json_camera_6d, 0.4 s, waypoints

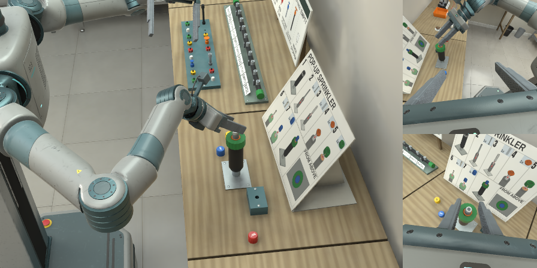R 96 -26 1578, 64 22 74, 59 48 -65, 45. L -84 -302 1680, 0 98 -21, -95 -6 -31, 128. Camera 1258, -5 -74 -67
{"right": {"position": [0.096, -0.026, 1.578], "rotation": [0.496, -0.851, -0.175, 0.592, 0.478, -0.649], "gripper": 0.045}, "left": {"position": [-0.084, -0.302, 1.680], "rotation": [0.320, -0.200, -0.926, -0.947, -0.064, -0.314], "gripper": 0.128}}

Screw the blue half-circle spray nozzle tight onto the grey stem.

{"right": {"position": [0.085, -0.049, 1.587], "rotation": [0.457, -0.874, 0.168, 0.725, 0.256, -0.639], "gripper": 0.052}, "left": {"position": [-0.084, -0.302, 1.681], "rotation": [0.319, -0.201, -0.926, -0.948, -0.063, -0.313], "gripper": 0.128}}
